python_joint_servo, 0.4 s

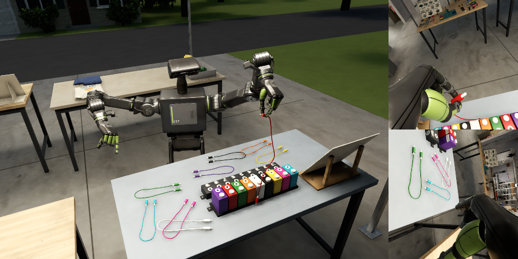R joints 3 104 15 111 112 -56 -46, 449 -377 242, 42 -24 -87, 50 87 0, 72, tips 15 -12 123, 15 106 124, 6 43 74, -10 40 66, -21 39 60. L joints 123 32 -68 43 66 -99 43, 598 339 465, 16 -25 -95, -85 -52 -1, 0, tips 15 -37 124, 16 -58 125, 7 -45 63, -10 -42 56, -22 -42 51. Torso joints 357. Base. Camera 1542 29 935, -87 2 -49, 4 100 -4
right.servo_j([0.049, 1.807, 0.266, 1.933, 1.953, -0.970, -0.806])
right.gripper.move(0.072)
right.move_thumb(0.015, -0.012, 0.123)
right.move_index(0.015, 0.106, 0.124)
right.move_middle(0.006, 0.043, 0.074)
right.move_ring(-0.010, 0.040, 0.066)
right.move_little(-0.021, 0.039, 0.060)
left.servo_j([2.152, 0.562, -1.192, 0.758, 1.156, -1.722, 0.752])
left.gripper.move(0.000)
left.move_thumb(0.015, -0.037, 0.124)
left.move_index(0.016, -0.058, 0.125)
left.move_middle(0.007, -0.045, 0.063)
left.move_ring(-0.010, -0.042, 0.056)
left.move_little(-0.022, -0.042, 0.051)
torso.move(0.357)
base.move(0.000, 0.000, 0.000)

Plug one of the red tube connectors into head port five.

right.servo_j([0.047, 1.806, 0.265, 1.934, 1.952, -0.968, -0.806])
right.move_index(0.016, 0.106, 0.124)
left.servo_j([2.307, 0.550, -1.172, 0.749, 1.219, -1.809, 0.883])
left.move_thumb(0.016, -0.050, 0.119)
left.move_index(0.018, -0.045, 0.120)
left.move_ring(-0.010, -0.042, 0.057)
left.move_little(-0.021, -0.041, 0.051)
torso.move(0.358)
